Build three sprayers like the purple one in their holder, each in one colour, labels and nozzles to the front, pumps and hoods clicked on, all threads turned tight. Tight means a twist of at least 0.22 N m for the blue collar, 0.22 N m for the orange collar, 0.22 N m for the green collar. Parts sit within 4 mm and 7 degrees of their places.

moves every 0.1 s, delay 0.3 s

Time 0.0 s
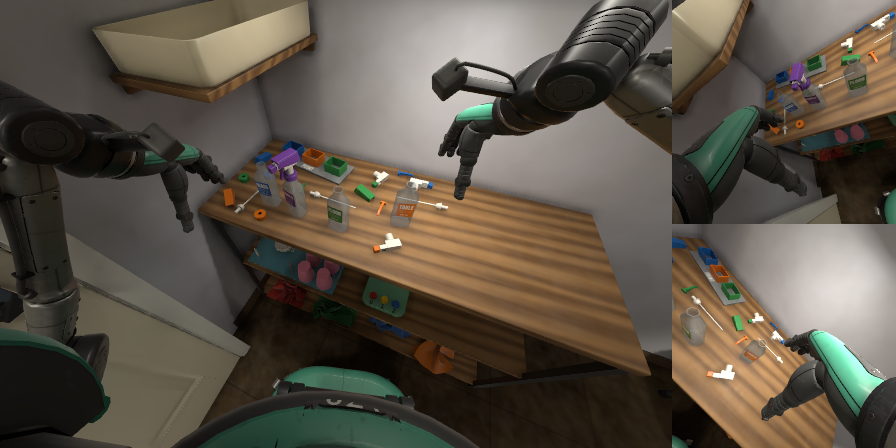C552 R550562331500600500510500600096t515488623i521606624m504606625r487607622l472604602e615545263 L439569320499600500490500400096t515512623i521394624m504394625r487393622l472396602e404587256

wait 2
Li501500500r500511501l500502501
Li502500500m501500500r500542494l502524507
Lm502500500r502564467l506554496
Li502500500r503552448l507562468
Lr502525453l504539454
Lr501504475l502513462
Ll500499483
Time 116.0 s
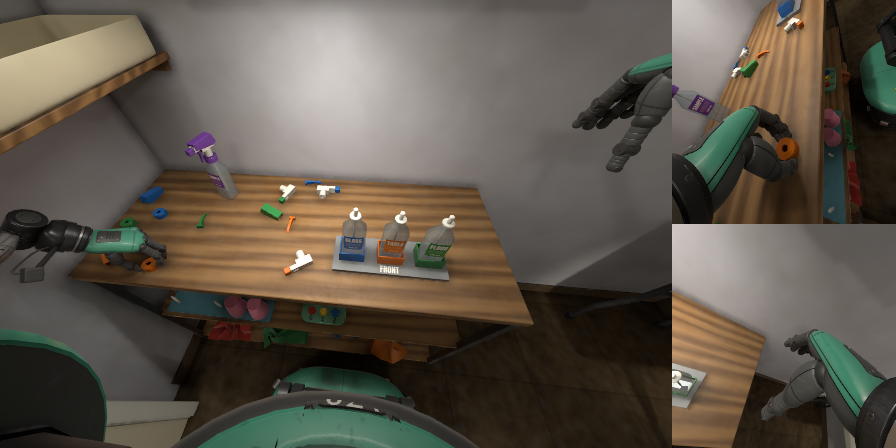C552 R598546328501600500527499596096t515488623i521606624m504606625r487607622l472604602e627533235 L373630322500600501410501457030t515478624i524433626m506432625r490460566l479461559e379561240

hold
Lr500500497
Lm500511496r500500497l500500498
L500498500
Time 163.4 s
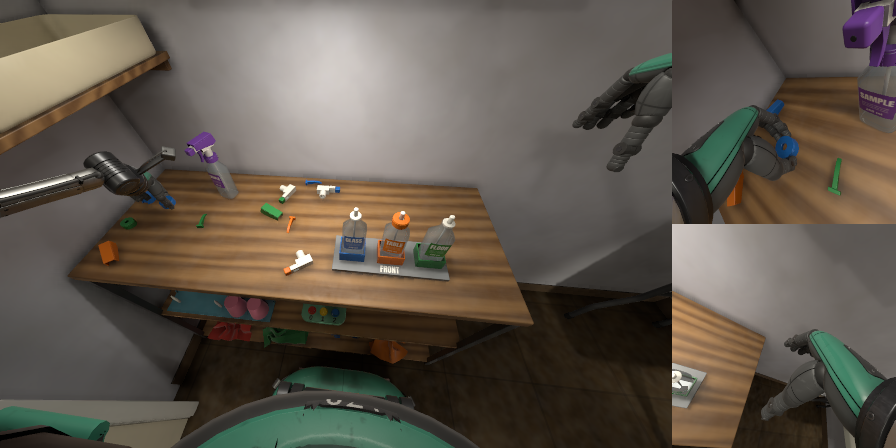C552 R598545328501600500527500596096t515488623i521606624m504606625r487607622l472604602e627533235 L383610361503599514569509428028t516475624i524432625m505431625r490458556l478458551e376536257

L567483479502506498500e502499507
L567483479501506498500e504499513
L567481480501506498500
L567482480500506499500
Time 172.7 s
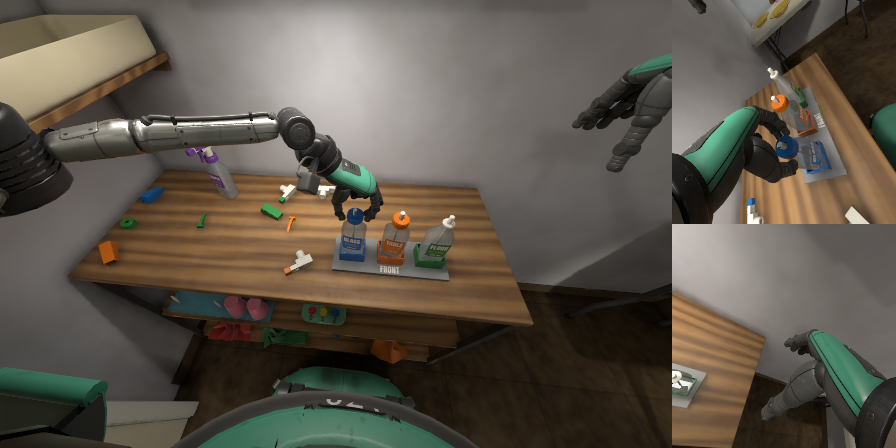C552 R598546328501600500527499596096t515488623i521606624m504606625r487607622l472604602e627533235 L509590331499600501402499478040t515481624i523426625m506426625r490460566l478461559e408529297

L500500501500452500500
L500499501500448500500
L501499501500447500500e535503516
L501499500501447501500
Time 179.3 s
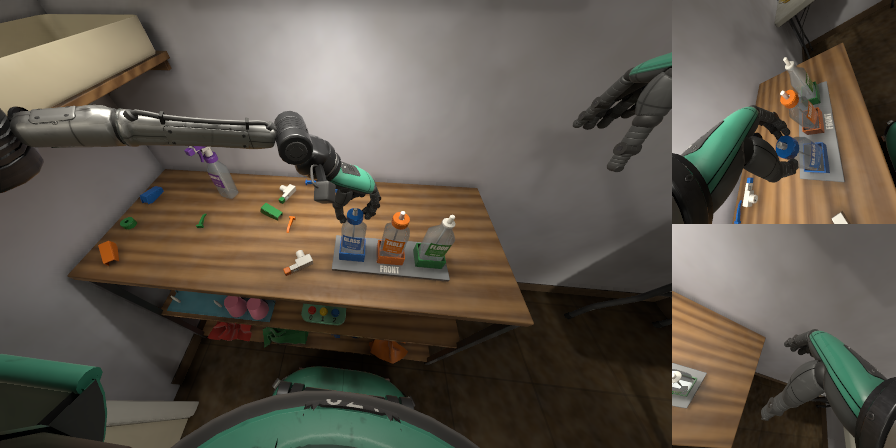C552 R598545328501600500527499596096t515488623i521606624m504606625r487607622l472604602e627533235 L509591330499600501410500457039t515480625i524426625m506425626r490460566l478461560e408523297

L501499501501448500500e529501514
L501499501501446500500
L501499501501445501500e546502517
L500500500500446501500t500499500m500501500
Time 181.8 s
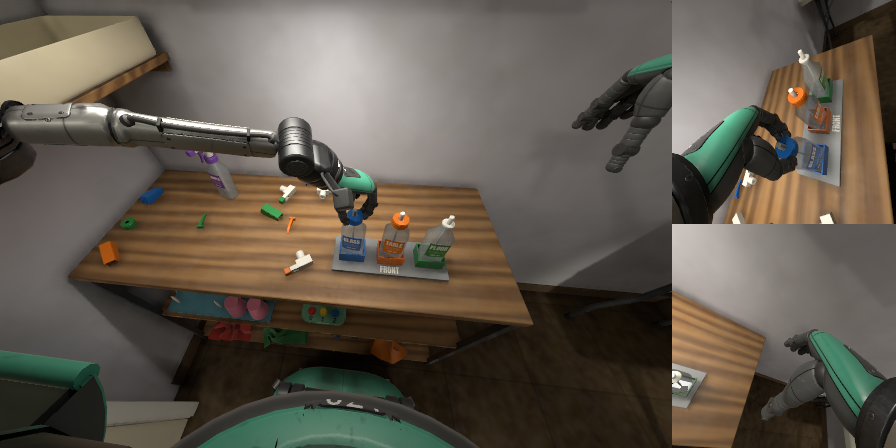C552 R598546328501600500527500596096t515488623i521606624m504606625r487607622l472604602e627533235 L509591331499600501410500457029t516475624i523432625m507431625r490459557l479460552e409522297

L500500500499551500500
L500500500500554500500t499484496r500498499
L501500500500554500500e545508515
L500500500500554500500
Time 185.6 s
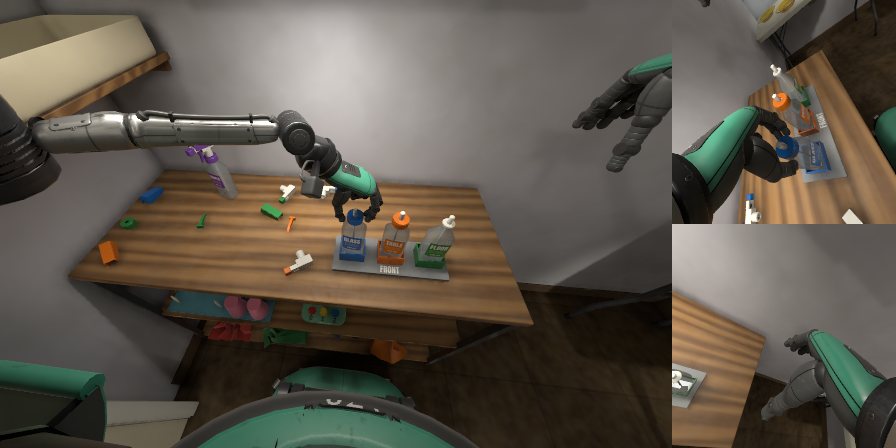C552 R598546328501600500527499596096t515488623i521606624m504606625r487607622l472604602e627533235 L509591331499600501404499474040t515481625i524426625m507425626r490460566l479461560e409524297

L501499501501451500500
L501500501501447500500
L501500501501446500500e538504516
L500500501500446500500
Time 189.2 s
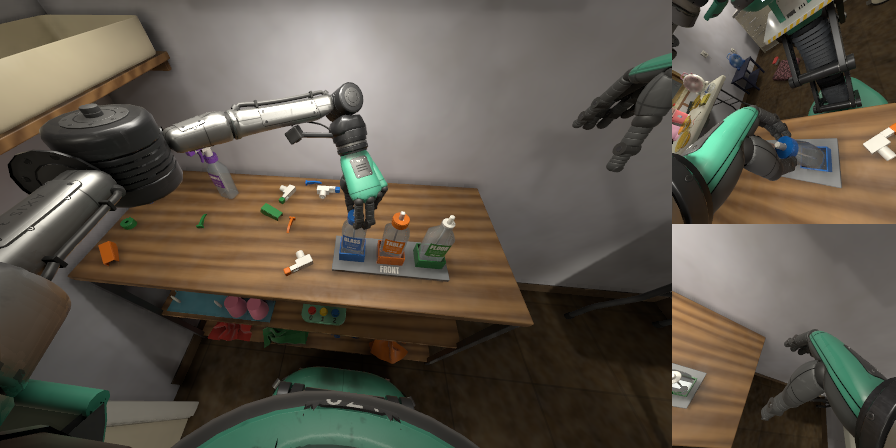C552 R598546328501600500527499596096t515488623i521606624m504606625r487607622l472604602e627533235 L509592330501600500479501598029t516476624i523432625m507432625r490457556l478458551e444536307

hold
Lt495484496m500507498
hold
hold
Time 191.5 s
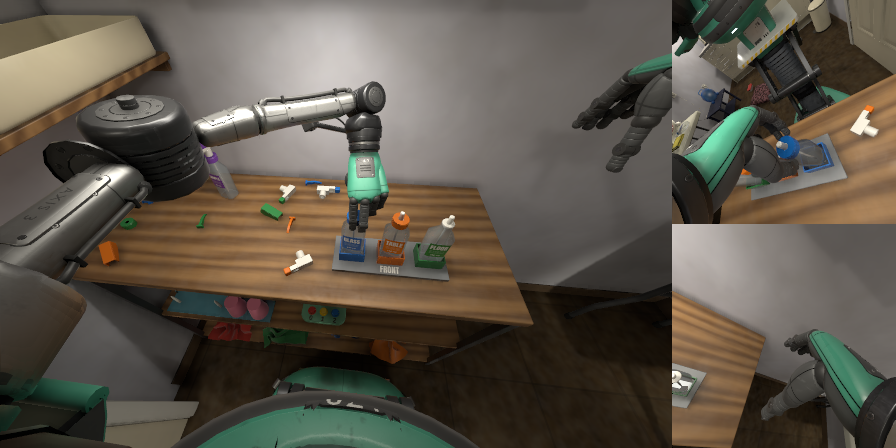C552 R598546328501600500527499596096t515488623i521606624m504606625r487607622l472604602e627533235 L509591331500600500495500600040t516481624i524426625m506425626r490458562l478460556e445535307

L499499499500462499500t500495500i500505500m500506500
L500499499500482499500r500501502
Lt499495500i500505500m500506500
Lt499499500i500505500m500506499
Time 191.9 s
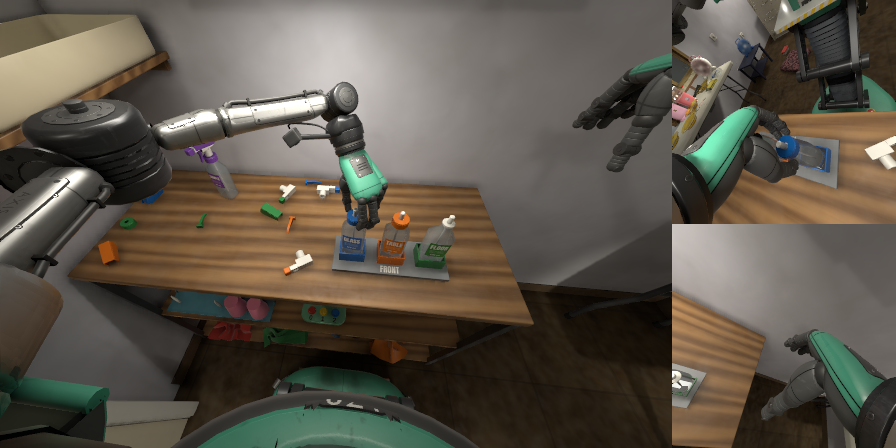C552 R598545328501600500527500596096t515488623i521606624m504606625r487607622l472604602e628533235 L509591331499600501437499577039t516481624i524426625m506426626r490459565l479461559e428536305

Lt499500500i500505500m500501499
Lt500492498i500502499m500504498r500500499
Lt501481495i499505498m500507497r500500497l500500498
Lt502473492i498510497m500512496
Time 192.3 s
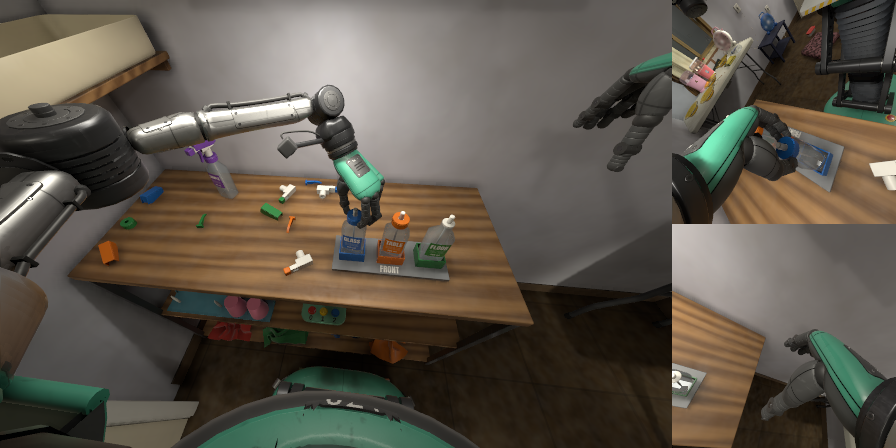C552 R598545328500600500527499596096t515488623i521606624m504606625r487607622l472604602e627533235 L509591330500600501430499572031t515478625i524432626m506432626r490460566l479461560e426536305

L500499500500507500500t502474492i498512497r500500497l501500497
L500499500500517500500m500513495r500500497l501499497
L501499500500524500500i499513496r500500497e524498505
L501499500500526500500r500500497l500500498
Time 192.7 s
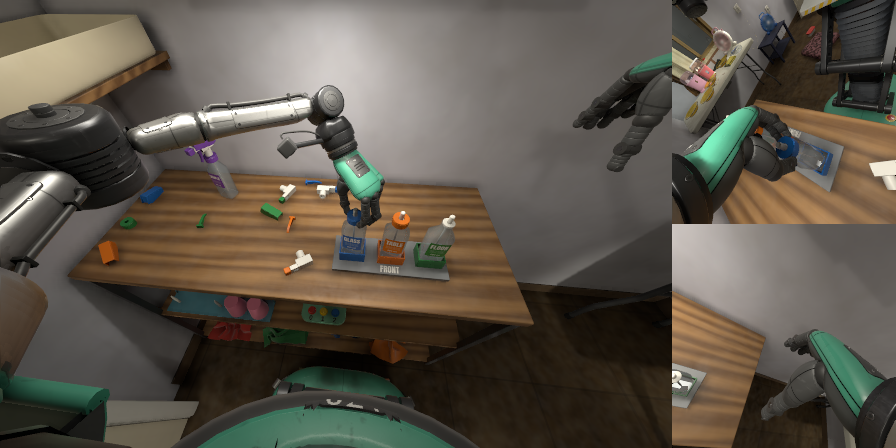C552 R598545328501600500527499596096t515488623i521606624m504606625r487607622l472604602e627533235 L509591331500600501431499572028t516475624i524432625m506432625r490460564l479461558e427536305

L500499499500526500500t496475492m500511496r500500497l500500498
L500499499500526500500
L500499499500526501500t491476492r500499497l500499498
L499499500500526501500e526495501
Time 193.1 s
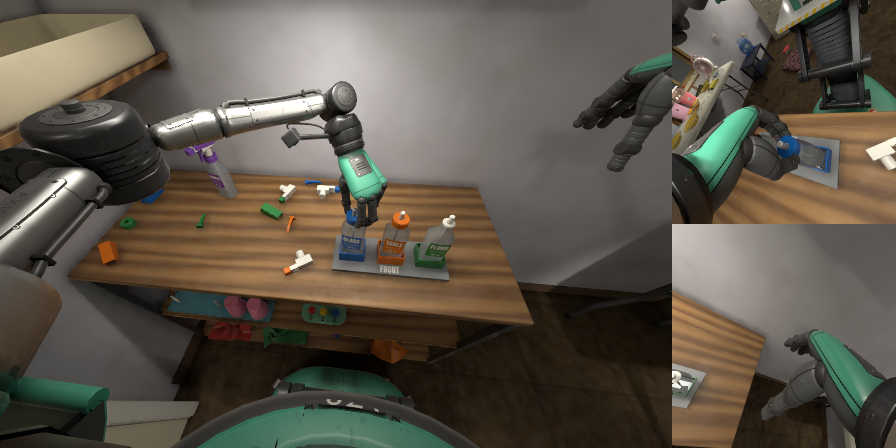C552 R598545328501600500527499596096t515488623i521606624m504606625r487607622l472604602e627533235 L509591331501600501457500590027t523475624i524432625m506434625r490460560l479460555e436536307

L499499500500520501500t490475492m500509497l500499498
hold
L498500499500503500500t488476492m500508497r499499499
hold
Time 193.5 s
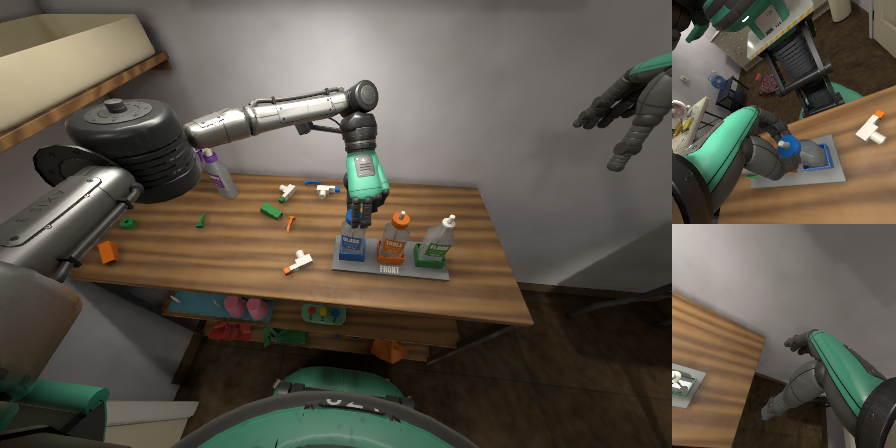C552 R598546328501600500527499596096t515488623i521606624m504606625r487607622l472604602e627533235 L509591331501600500491500600027t523475624i524431625m506435625r490459557l479459553e446535307

Lt494478494i499513497m501507498l500499499
Lt495490498i500506499m501503499
Lt503500500i500499500m500501500r501501500l500501500
Lt502501500m500500499l500501501
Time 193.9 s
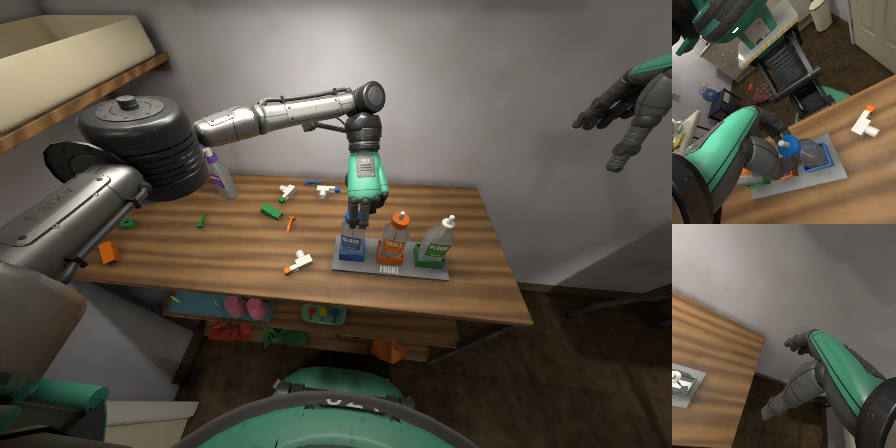C552 R598546328501600500527500596096t515488623i521606624m504606625r487607622l472604602e627533235 L509591331501600500495500600027t520475624i524431625m505435625r490458556l478459552e446535307

Lt502501500i499498500m500499500
Lt500502500i500498500m500498500
Lt500503500i500496500m500496500
L500499500t496504500i500496500m500492500r499500503l501501503
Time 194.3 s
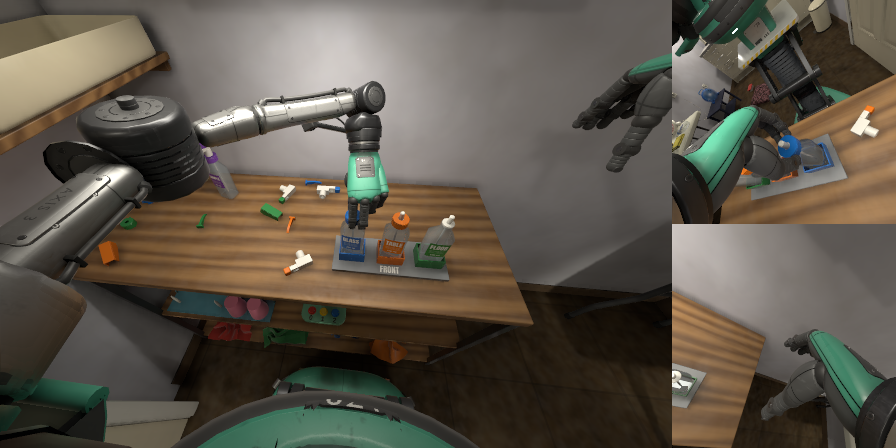C552 R598546328501600500527499596096t515488623i521606624m504606625r487607622l472604602e627533235 L509591331500600500496500600030t523477624i524430625m505434625r491459556l478459552e446535307

Lt494502500i500498500m501493500r500501504
Lt494501500r500500507
Lt496500500r500500505l501502503
Ll501502503
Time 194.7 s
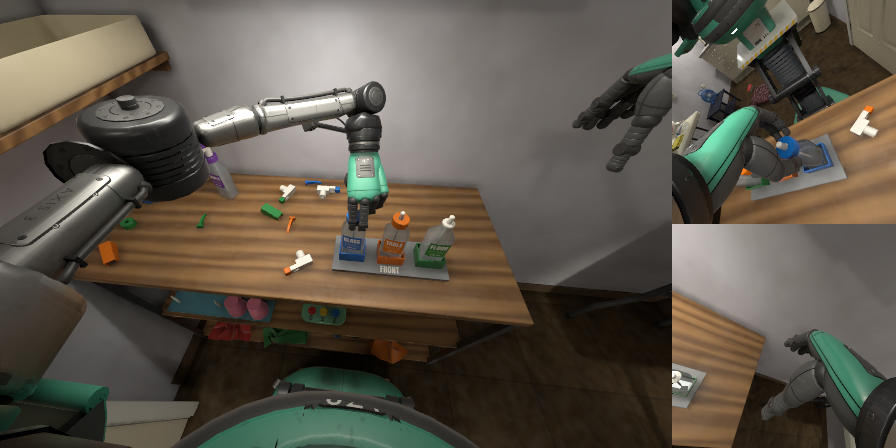C552 R598546328501600500527499596096t515488623i521606624m504606625r487607622l472604602e627533235 L509591331500600500496500600040t520481624i524425625m505427625r490460559l478460554e446535307

Lr500500502
Lt499500500r500500502l500500502
hold
hold
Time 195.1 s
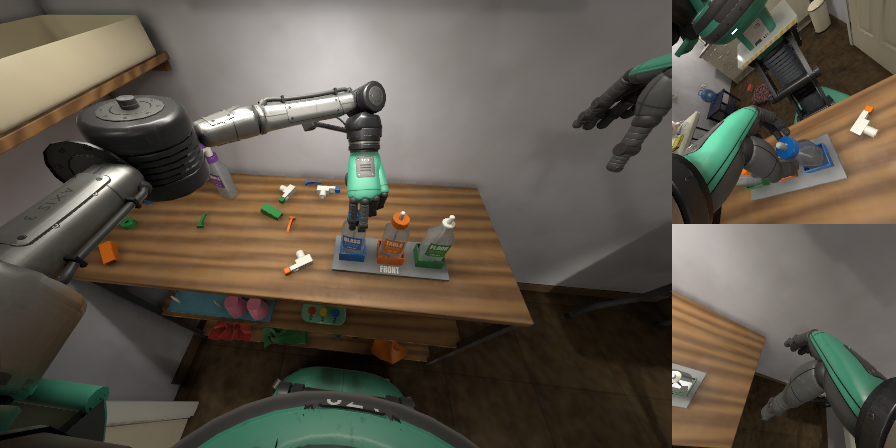C552 R598546328501600500527499596096t515488623i521606624m504606625r487607622l472604602e627533235 L509591331500600500496500600040t516481624i524426625m506425625r491460565l479462558e446535307

L500501500500491500500l500499501
L500502499500478500500
L499502499500469500500
L499500499500467500500t500498500i500501500e467500497
L499499500500476500500t500495500i500505500m500504500
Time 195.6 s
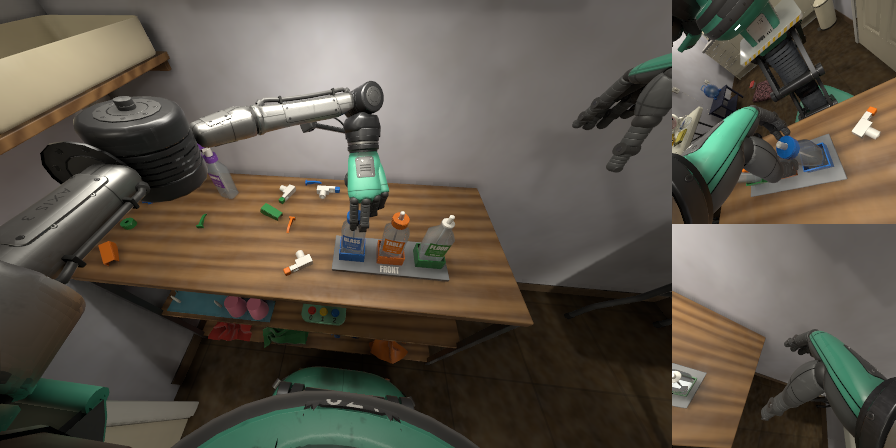C552 R598546328500600500527499596096t515488623i521606624m504606625r487607622l472604602e627533235 L509591331500600500482500598040t515481624i524426625m506425625r490460566l479461559e443536307

L500499500500489500500t500495500
Lt500495500i500505500m500504500
L501500500500500499500t500496500i500505500m500504500
Lt500501500i500505500m500504500
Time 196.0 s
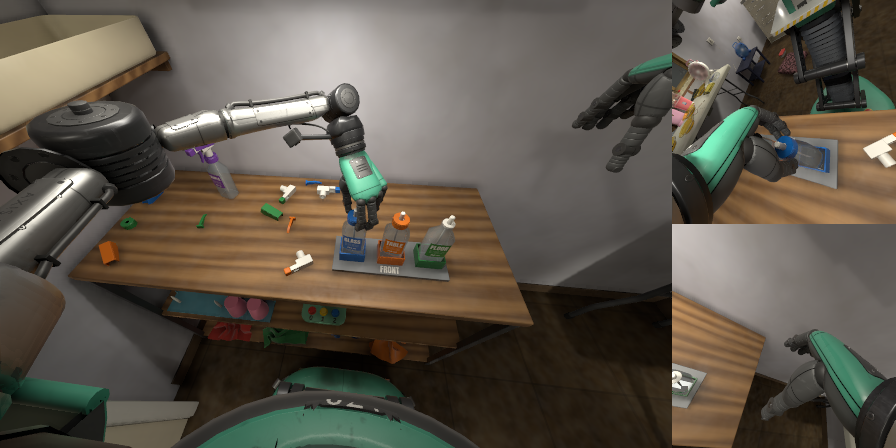C552 R598546328501600500527499596096t515488623i521606624m504606625r487607622l472604602e628533235 L509592331500600500451499587035t515478624i524428625m506427625r490460566l479461559e435536306

Lt500493498i499503499m500503499
Lt501480494i498508497m500507497r500500498l500500498
Lt503468489i498512496m500511495r500500497
L500500500500506500500t503469489i498514496m500513495l501500497
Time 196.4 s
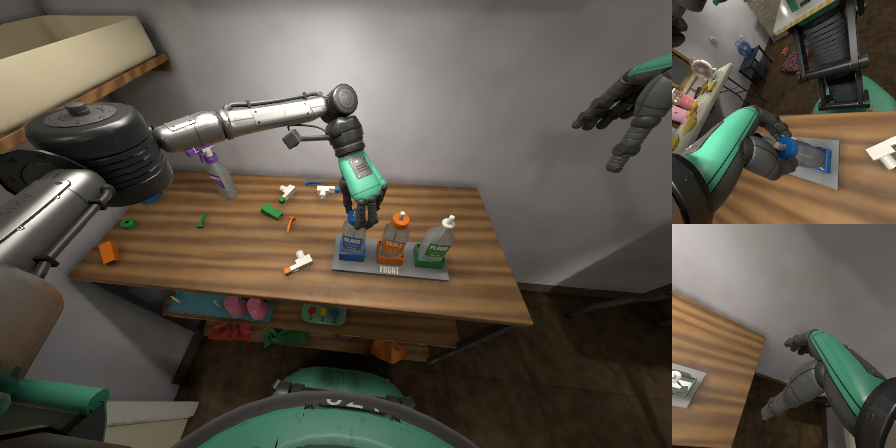C552 R598546328501600500527499596096t515488623i521606624m504606625r487607622l472604602e627533235 L509592330501600500451500587031t515478625i524432626m506431625r490460566l479461559e434536306

L500499500500515500500i498515496m500514495r500500497
L500499499500521500500t502471490r500500497l501499498
L500499499500522501500l500500498
L500499499500522501500r500500497l500500498e522496502
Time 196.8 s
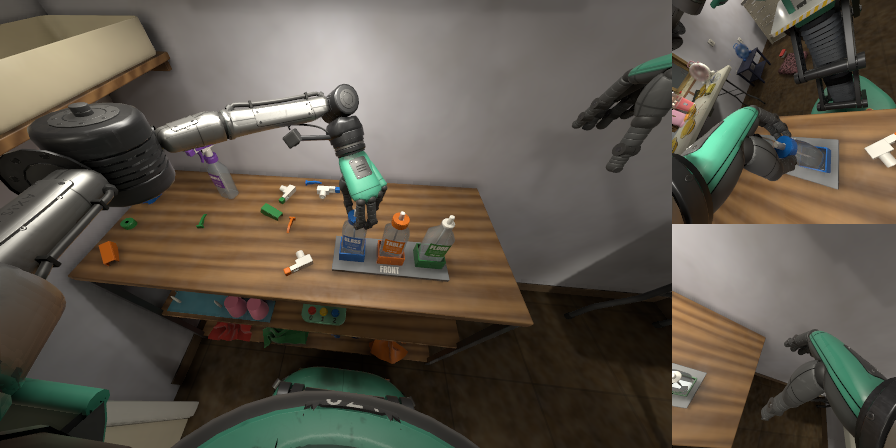C552 R598546328501600500527499596096t515488623i521606624m504606625r487607622l472604602e627533235 L509592331501600500459500591028t517474624i523432625m506431625r491460562l479461556e436536307

L500499499500522500500t495471489l500500498
L499499499500517500500t492471489m500511496r500499497l500499498
hold
Lt489471489i499516495m500510496r499499498l500499498
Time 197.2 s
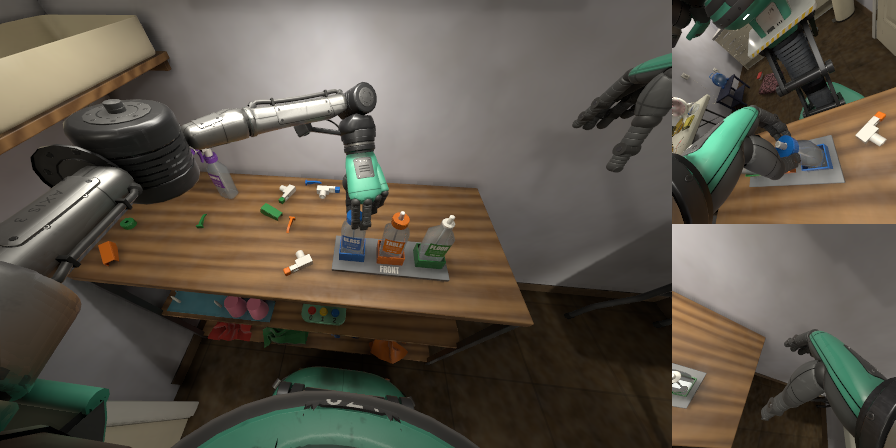C552 R598545328501600500527500596096t515488623i521606624m504606625r487607622l472604602e627533235 L509591330500600500488500599026t524474624i523432625m506433624r491460559l479461554e444535307

hold
Lt493474491i499514496m501509497
Lt494488497i500506499m501504499
Lt500501500i500499500m501500500r501500501l500500501
Lm500499500
L500500500t499501500i500498500m500498500
Lt499501500i500498500m500498500
Lt499503500i500496500m500496500
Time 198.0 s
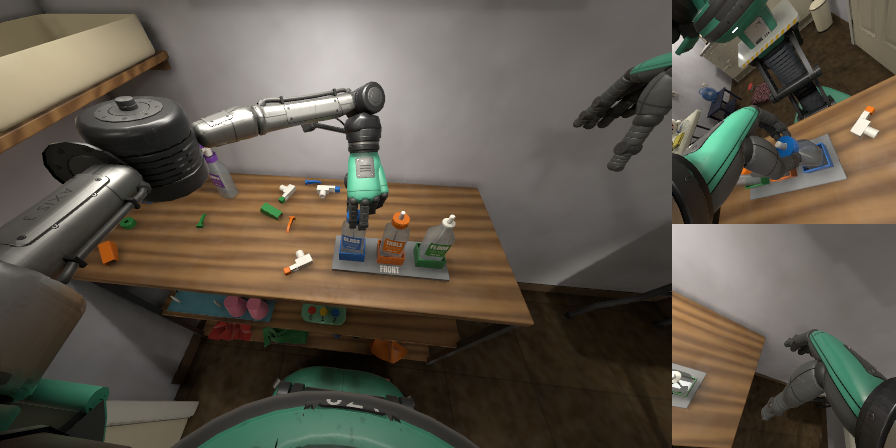C552 R598545328501600500527499596096t515488623i521606624m504606625r487607622l472604602e627533235 L509591330500600500495500600029t525475624i523431625m505432625r490459557l478459552e446535307

Lt495506500i500496500m501494500r499500503l500500502
Lt493505500m501495500r499500504
Lt493503500m501498500r499501503l501502505
Lt495500500i501500500r500500502
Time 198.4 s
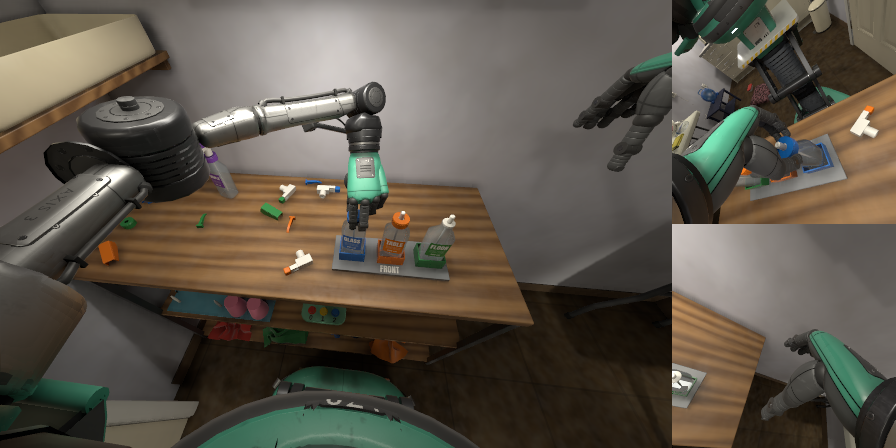C552 R598545328501600500527499596096t515488623i521606624m504606625r487607622l472604602e627533235 L509591330500600500496500600034t524477624i523428625m505429625r491459558l478459552e446535307

Lr500500502l500501504
Lr500500502l500500502
Lt499500500r500500502l500500502
Lr500500502
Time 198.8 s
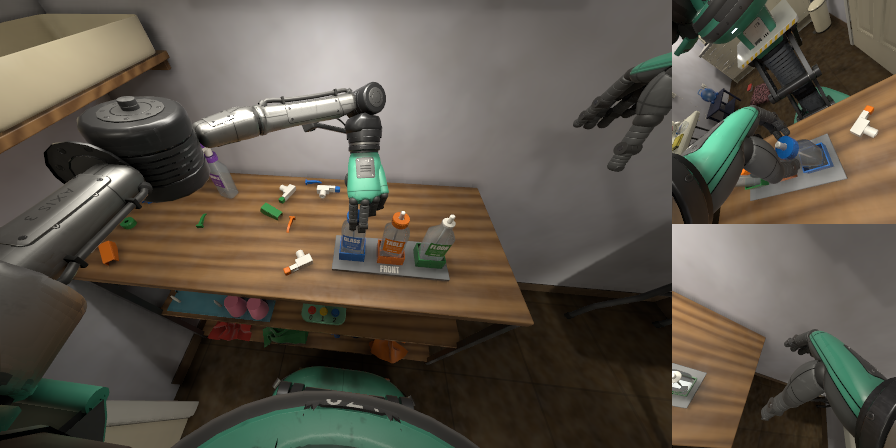C552 R598545328501600500527499596096t515488623i521606624m504606625r487607622l472604602e627533235 L509591330500600500496500600041t517481624i523426625m506425625r490460562l479461557e446535307

L500499500i500499500r500500502
R509500500 L500489500r500500502
R523500499 L500475499t500502500m500498500
R531500498 L499471499500493500500t500503500i500498500m500497500
R531500498 L498477497500483501500t500502500i500499500m500498500e482489500
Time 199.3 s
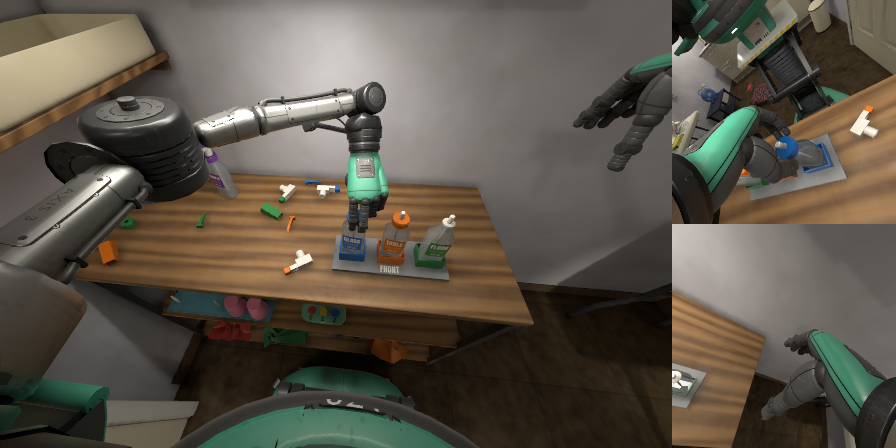C552 R598545328501600500527499596096t515488623i521606624m504606625r487607622l472604602e627533235 L509591330500600500496500600040t515481624i524425625m506426625r490460565l479461559e446535307

R529501499 L493488494499471502500t500503500i500497500m500498500e465493497
R527500500 L486496491498461502500e450498494
R527500499 L477504487496456502500e437503488
R527500499500500500500 L470508484494454502500e431504480
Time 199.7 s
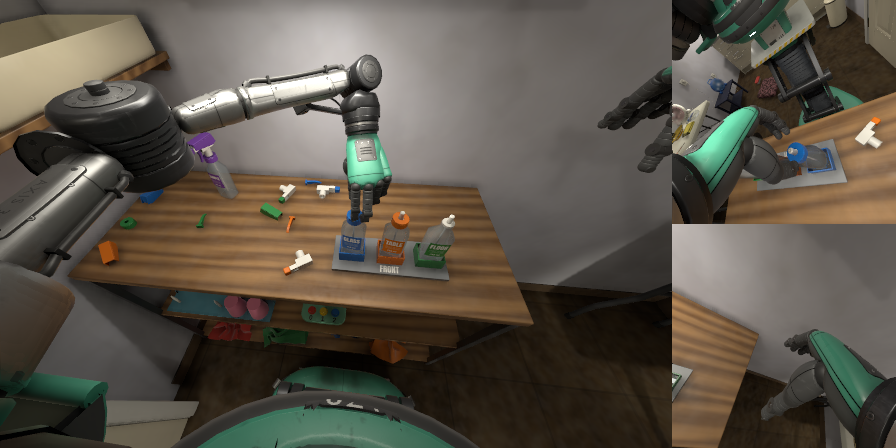C552 R611546328500600500527500596096t515488623i521606624m504606625r487607622l472604602e628530229 L508581329499600500474500597045t515483624i524423625m506423625r490460566l479461559e439531307

R528501499 L468510484494460502500e437504476
R529500499 L471510486495468501500e448504475
R530501499 L469512489496471500500e451504471
R531501499500500500500 L463513490496469499500e449503463
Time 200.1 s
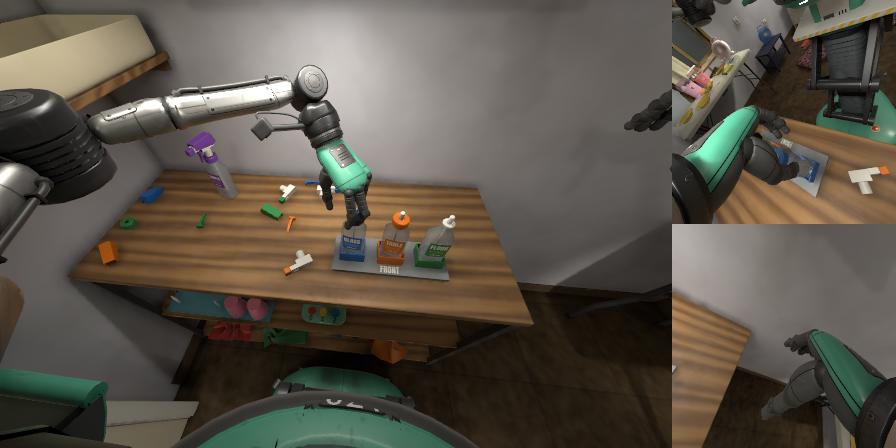C552 R622546328500600500527500596096t515488623i521606624m504606625r487607622l472604602e628529226 L499583324497600494427502569048t515485624i524422625m506422625r490460566l479461559e420532303

R521500499 L452516490495464499500e443504449
R509499499 L441518491495459498500e442502435
L432520494496457497500
L429520498497457497500
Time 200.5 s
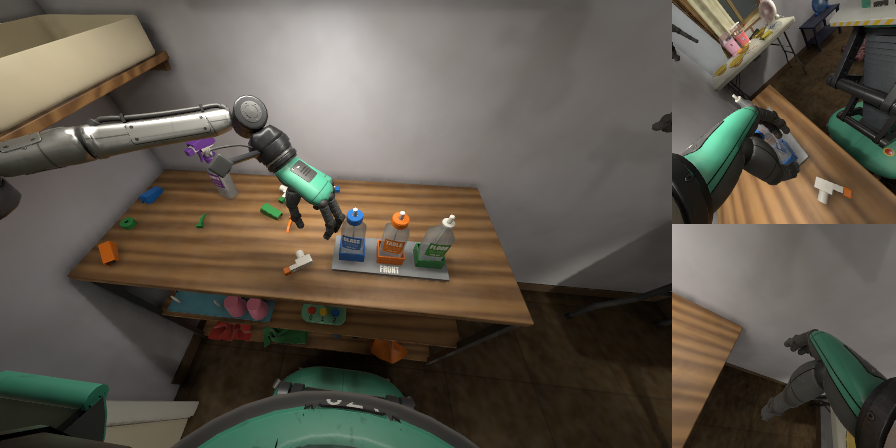C552 R634547328500600500526500596096t515488623i521606624m504606625r487607622l472604602e628529225 L483589319503599487403506524048t515485624i524422625m506422625r490460566l479461559e392533285

L429519502498458498500
L429517506498460499500
L429515510499462500500
L429514513500464501500e494496455
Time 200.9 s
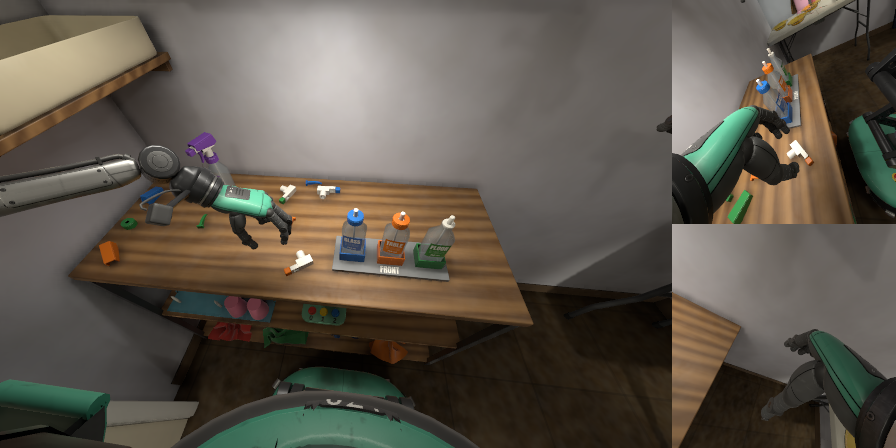C552 R635547328500600500526500596096t515488623i521606624m504606625r487607622l472604602e629529225 L456597318516598488407510464048t515485624i524422625m506422625r490460566l479461559e375533254

L430514516500465501500e498497464
L431513518500465502500e500497475
L432511520500466503500e500495484
L433510522500467503500
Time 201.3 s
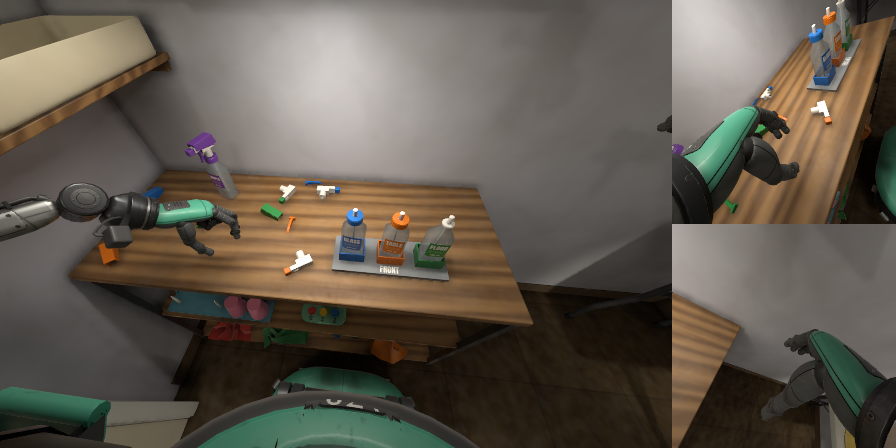C552 R635547328500600500527500596096t515488623i521606624m504606625r487607622l472604602e628529225 L427603323520598497438510422048t515485624i524422625m506422625r490460566l479461559e372530234

L433509524499467503500
L433510524498468504500
L434509527498468504500
L434509529498468505500
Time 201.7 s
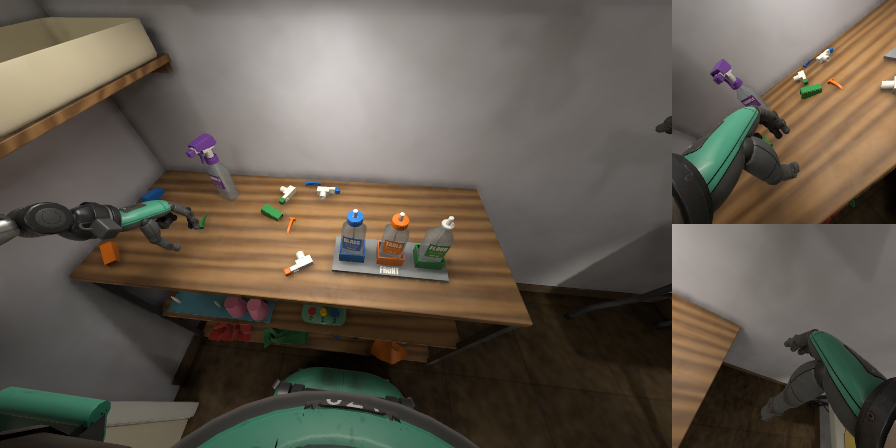C551 R635548328500600500527500596096t515488623i521606624m504606625r487607622l472604602e628529225 L399608332517598505481508402048t515485624i524422625m506422625r490460566l479461559e372529230

L435509529497468505500
L435509530497468505500
L436511531496467504500
L437513532495467504500
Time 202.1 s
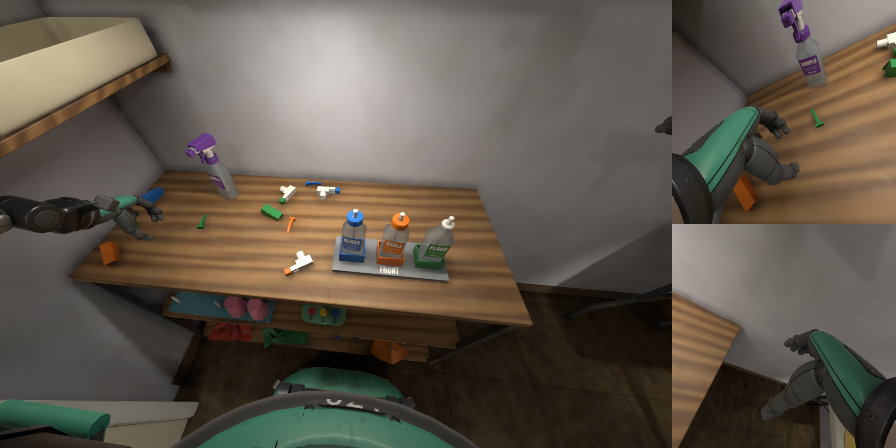C551 R635547328500600500527500596096t515488623i521606624m504606625r487607622l472604602e628529225 L371612343510599507526505403048t515485624i524422625m506422625r490460566l479461559e372530238

L446514528495470504500
L459515522496474504500
L472517515497479503500
L482518511497482503500
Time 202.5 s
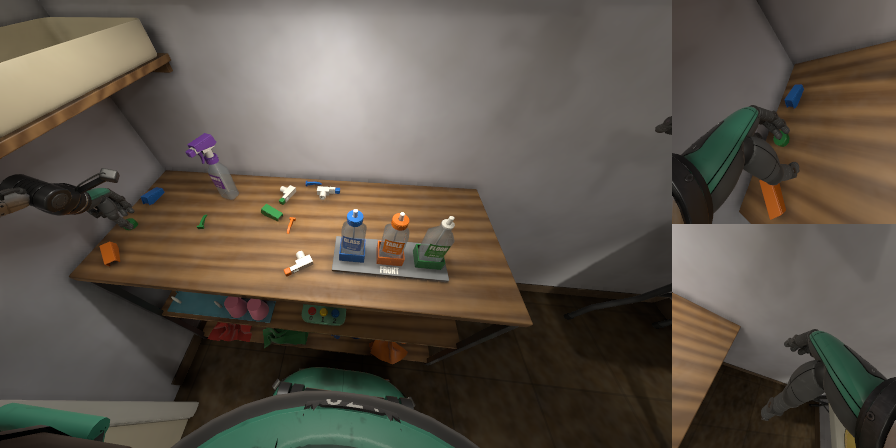C551 R635547328500600500527500596096t515488623i521606624m504606625r487607622l472604602e629529225 L346617354504600504565501424048t515485624i524422625m506422625r490460566l479461559e376536256

L491515506498488502500
L498508504
hold
hold
